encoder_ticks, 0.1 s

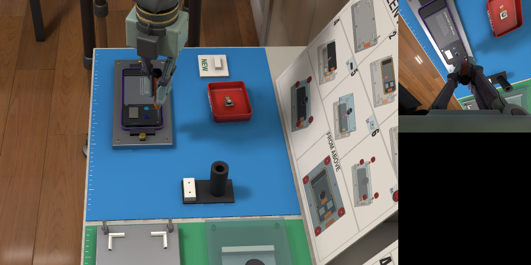R joints -55 100 81 96 -101 -98 -23, 742 56 105, 0 0 -100, 33 94 0, 9. Torso joints 571. Camera 1552 73 851, -69 5 -72, 2 100 5
1421,3181,2966,3142,903,931,1784,9,571

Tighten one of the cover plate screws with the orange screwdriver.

1422,3167,2955,3145,916,919,2092,0,571
